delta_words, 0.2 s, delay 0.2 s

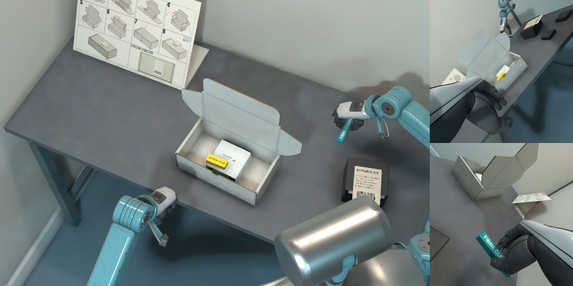R 366 1561 1017, 6 99 13, -92 0 40, 13, tips 15 31 124, 20 60 125, 4 59 125. L -153 1484 697, -8 100 4, -51 0 -86, 26, tips 15 -26 124, 21 -67 125, 4 -67 125. Base. Camera 2454, -1 85 52, 100 1 0

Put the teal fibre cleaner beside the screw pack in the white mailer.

R left 34 up 26 near 91 cw 1 close 13t501515496i500492497m500494497 L right 0 open 1t500500500i500500500m500500500 B500500500
